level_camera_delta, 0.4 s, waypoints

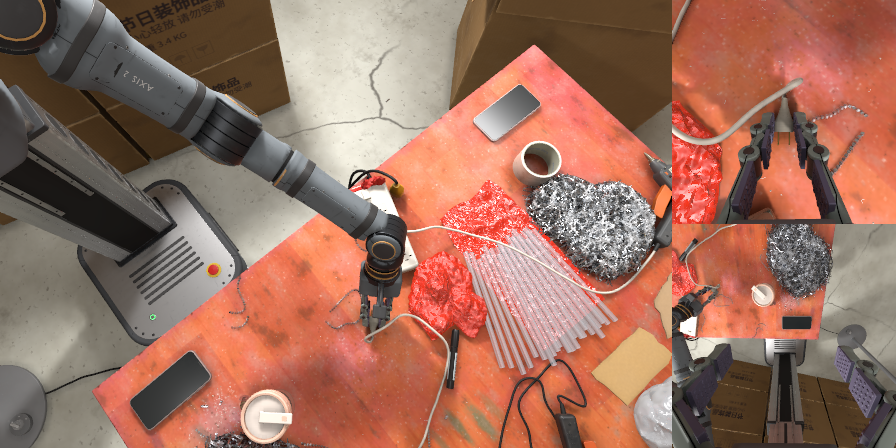R -183 444 -154, 0 100 0, -77 0 -63, 106. L 68 987 75, -5 84 -54, -100 0 9, 21. Camera 1012, -1 96 27, 100 1 0

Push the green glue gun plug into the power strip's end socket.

R500500500 L491487517505512499497
